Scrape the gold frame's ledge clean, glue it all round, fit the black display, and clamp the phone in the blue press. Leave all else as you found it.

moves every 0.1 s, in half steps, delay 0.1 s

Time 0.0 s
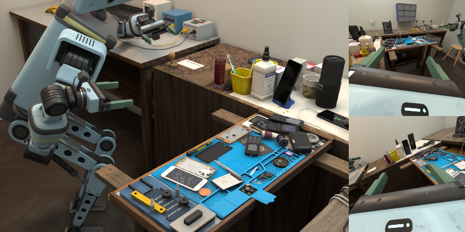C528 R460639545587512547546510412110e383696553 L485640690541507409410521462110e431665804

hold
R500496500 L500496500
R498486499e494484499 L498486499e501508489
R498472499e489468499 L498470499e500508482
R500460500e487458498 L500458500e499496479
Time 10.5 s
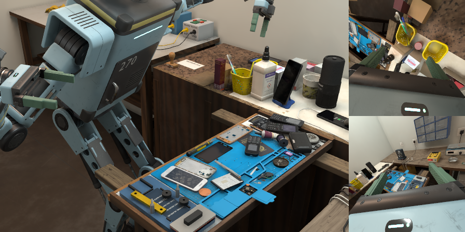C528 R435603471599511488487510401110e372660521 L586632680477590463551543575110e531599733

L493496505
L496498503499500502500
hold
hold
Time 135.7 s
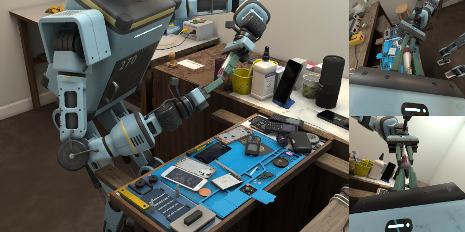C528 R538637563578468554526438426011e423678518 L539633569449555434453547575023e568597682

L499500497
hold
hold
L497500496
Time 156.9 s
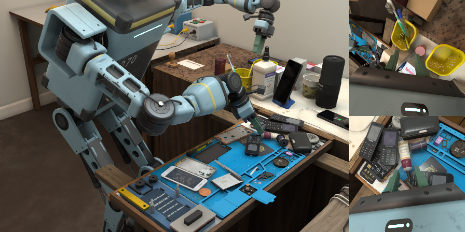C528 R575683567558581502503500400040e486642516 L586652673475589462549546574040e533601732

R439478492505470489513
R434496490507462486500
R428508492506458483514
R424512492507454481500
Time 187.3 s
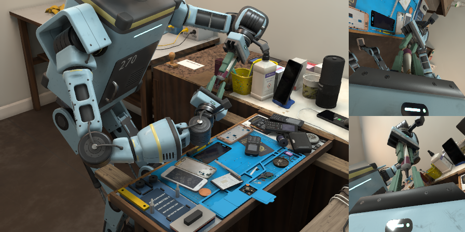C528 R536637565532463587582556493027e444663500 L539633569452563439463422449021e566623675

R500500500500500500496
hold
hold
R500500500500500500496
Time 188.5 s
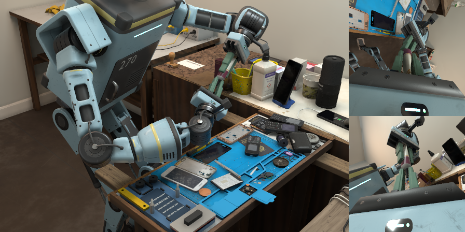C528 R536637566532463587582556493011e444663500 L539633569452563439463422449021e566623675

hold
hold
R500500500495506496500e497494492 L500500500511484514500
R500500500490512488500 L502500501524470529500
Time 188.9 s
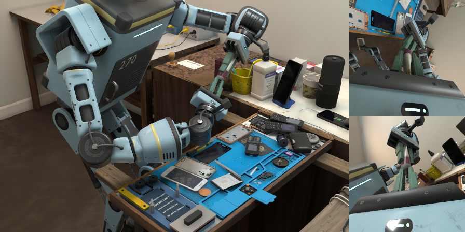C528 R536637566533463587582556493011e444663500 L539633569452563439465422448021e566623675

R500500500488516483500 L500500500531462537500
R500500500486516482500 L502500501533458541500
R500500500486518482500 L502500501536452544500
R503500499485520481500 L502500501539450548500e504480506
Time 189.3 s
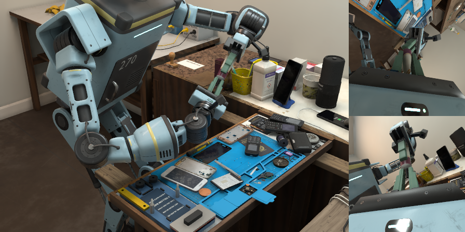C528 R537637565539467586587545478011e441663499 L539633569452563439505433426021e567622675

R500500500484522479500 L499500502540446551500
R500500500482522478500 L499500502543444552500
R500500500483522476500 L499500502546442556500
R503500499483524476500 L500500500547440559500
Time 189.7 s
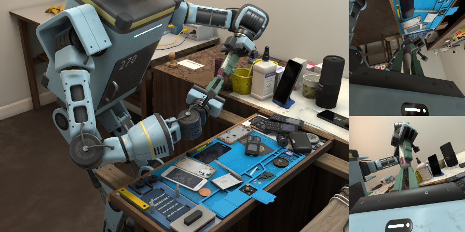C528 R537637565548471583587527459011e438664499 L539633569452564440556469423021e567618677

R503500499481526475500 L500500500548438561500e503478504
R501500498481526475500 L499500502550436562500
R501498498481526475500 L499498502550434562500
R501500498481526475500 L499500502552434563500
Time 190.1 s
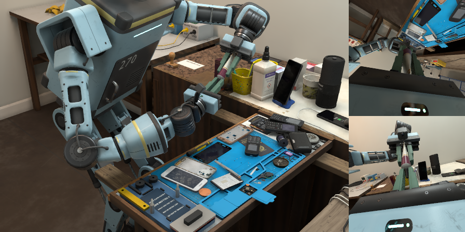C528 R537637565558473577580505440011e433666501 L539633569452564440587526457021e568614677

R501500498479524474500 L500500500551436565500e503476504
R501500498479524474500 L500500500550436562500
R501498498482526473500 L500498500548436561500
R500498500483524476500 L499498502549438560500
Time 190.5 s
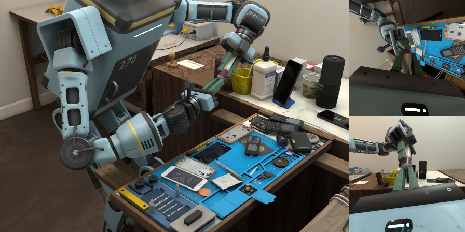C528 R538637565567473569566480428011e429669504 L539633569451563440571569515021e568610678

R500500500483524476500 L499498502547440559500
R501498498483524476500 L500498500544442555500e501476503
R501500498484522479500 L500500500541444553500
R501498498485520481500 L500498500538448550500
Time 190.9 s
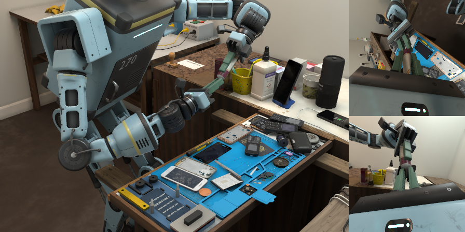C528 R538637565574469560547460421011e426674511 L539632569450563440521575562021e568605679

R501498498486518482500 L500500500537452547500
R501498498486518482500 L500500500534454544500e499478502
R501500498488516483500 L500500500532458540500
R500498500491514487500 L500498500526466533500
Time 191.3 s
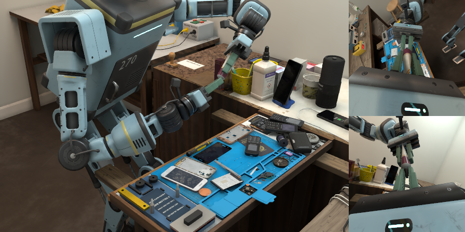C528 R538637564577465553530446421011e424678518 L539632569450562439472555579021e568602679

R500500500495510491500 L500500500517478520500
L500500500
R500498500500500500500
hold
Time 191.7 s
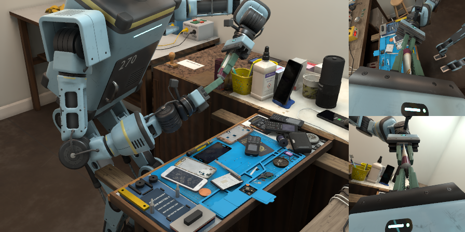C528 R538637564578463550523442422011e422680524 L539632569451563440456542579021e568599679

hold
R500500500 L500500500511484514509
L500500500524468529500
L500500500533458541500
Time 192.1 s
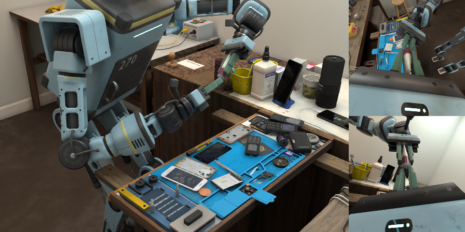C528 R538637564578463551523442422011e422680523 L539632569451562439447534578022e568599680

L501500498537452547500e499476497
L503500499538448550509
L502500501539448548500
L500500500534454544500e497474501
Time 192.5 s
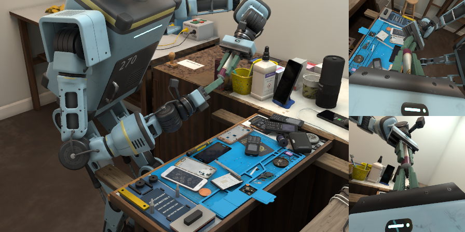C528 R538637564578463551523442422011e423680523 L539632569451562439418491557022e568595679

L502500501529462536500
L505496504517478520500
L507492508506492505500
hold
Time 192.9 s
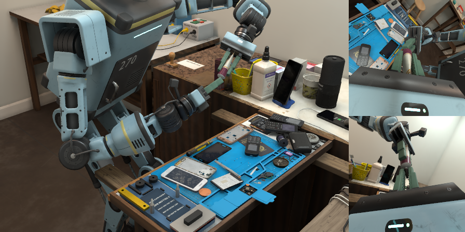C528 R538637564578463551523442422011e423680523 L539632570451562439413465534023e567591680

hold
hold
L504492506498502499500
L510488512497504496500
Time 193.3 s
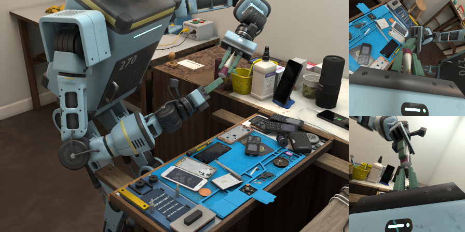C528 R538637564578463550523442422011e423680523 L540631570452563439412465534022e567590681

L510488512492510489500
L504494506487518485500
L501496503485522481500
L502498501484522479500
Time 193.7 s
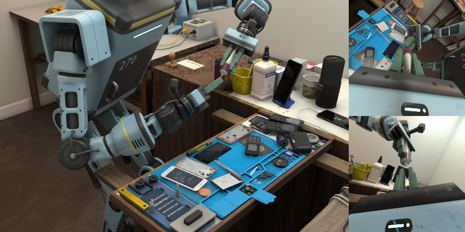C528 R538637564578463551523442422011e423680523 L541629572451562439414475544022e567591683

L501498503482522478500
L501498503480524477500
L501496503477528473500e500508500
L502498501476532468500
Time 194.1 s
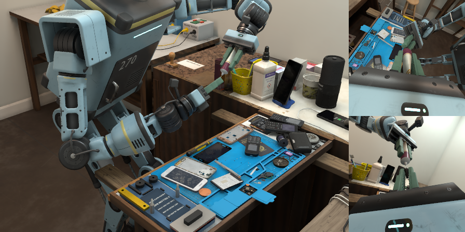C528 R538637564578463551523442422011e423680523 L542629573451562439421497561022e567594683

L503498504473536464500
L503498504473538464500
L501496503475532470500
L499498502481526475500
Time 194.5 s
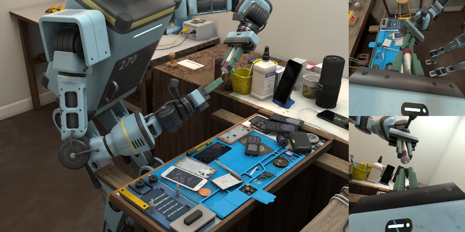C528 R538637564578463550523442422011e422680523 L542628573451562439442529577022e567597684

L502498501486518482500
L502500501492512489500
L500500500495506496500
hold
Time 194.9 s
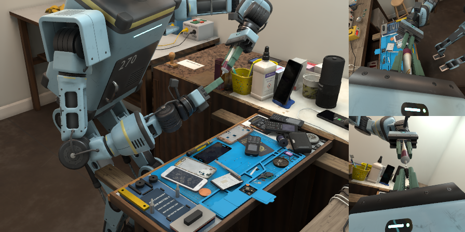C528 R538637564578463550523442422011e422680523 L542628574450563440456542579022e567599684

hold
hold
R490506493 L503504504498504495500
R482514487500500504500 L507508508495508487500
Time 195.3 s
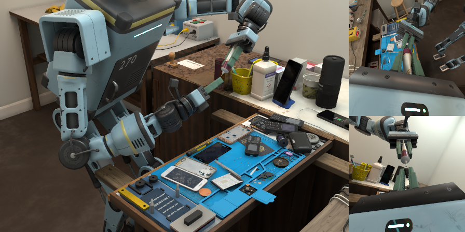C528 R538637564578463551523442422011e422680523 L542628574450562440457542579022e567599683

R485526490499498515500 L512514512493516479500e498500508
R495532496497498525500 L514520516489522472500e497498510
R504532497498498528500 L516522517490522471500
R504530500498498526500 L516520517490522471500
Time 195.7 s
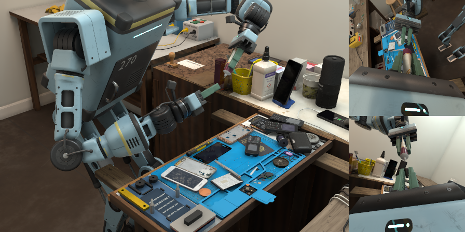C528 R535642562582474552531444423011e419676514 L545631576454567441475554581022e567599685

R505528503499498524500e543402385 L516520517490522471500
R506528501498498526500e553392397 L516520517490522471500
R507534499497498530500e556396418 L516520517490522471500
R505540498495498533500e552408439 L516522517489524468500
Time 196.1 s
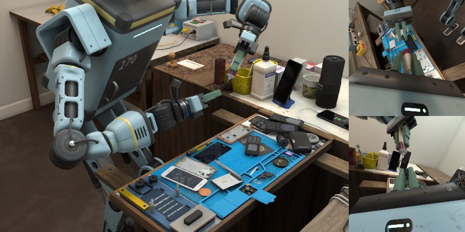C528 R537648563584489553542451423011e427656490 L548636580459572443501563578022e566600688

R507542499495496538500e551416454 L518524518488528465500
R508548502496496545500e560412465 L521528521489536459500
R508554502495496551500 L523534522490542453500
R508558502494496553500 L523536522491544451500
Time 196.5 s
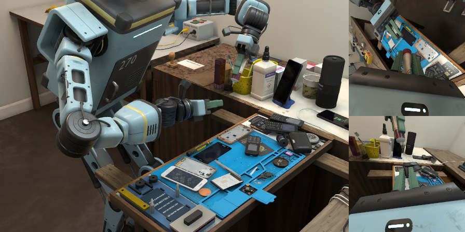C528 R539657563583515554556464425011e438637479 L552641584467577445537564568022e565602691

R508558502494496553500 L523536522491546451500
R506556501494496553500 L521534521492548452500
R504552500496496549500 L517534520494548453500
R506550501497498543500 L516534517496548454500
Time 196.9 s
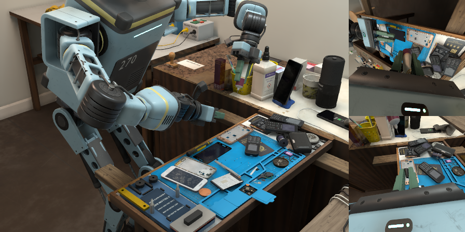C528 R540668563571543556567482428011e455615478 L556648588477583449573550547022e564604693

R508548506497498534500 L514536516500550455500e499500506
R513542511498498523500 L513536515501550456500
R514538516498500513500 L512534512501550456500
R516536517497500505500 L510534512503552457500
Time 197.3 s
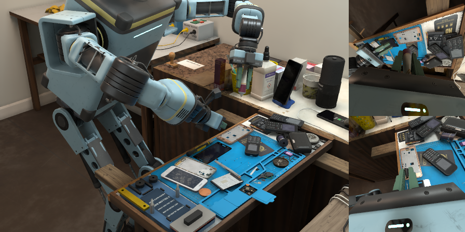C528 R543679565557560556570499429011e470603484 L560657592489588454598517510022e564605694

R515536519 L508534511505554458500
R514530516 L509534509507554459500
R512524512 L507534508509552460500e504498493
L505532507510552462500
